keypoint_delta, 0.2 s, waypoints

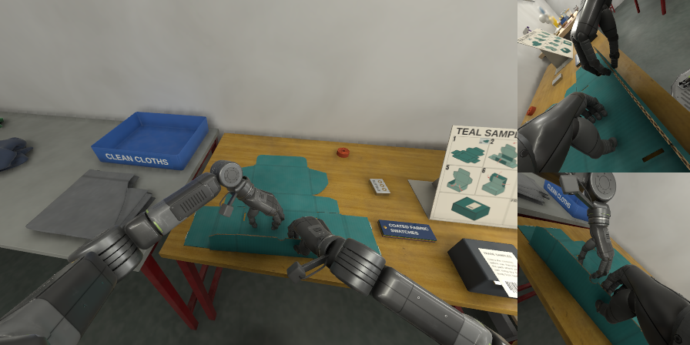R 96 526 304, -15 97 22, -27 -25 93, 11, tips 16 37 123, 21 61 124, 4 64 125, -12 60 121, -28 62 109. L 14 569 393, 0 100 0, -99 0 10, 44, tips 17 -17 124, 21 -76 125, 4 -76 125, -12 -77 122, -27 -79 109. Base. Head 7 38. Camera 586, -1 66 75, 100 1 0

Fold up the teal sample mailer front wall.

R511509513489498465485508449t500505499i500497500m500498500r500498500l500498500 L498506499497500500506500500t497500501i501498501m500500500r500500500l500499500 B500500500 E497501
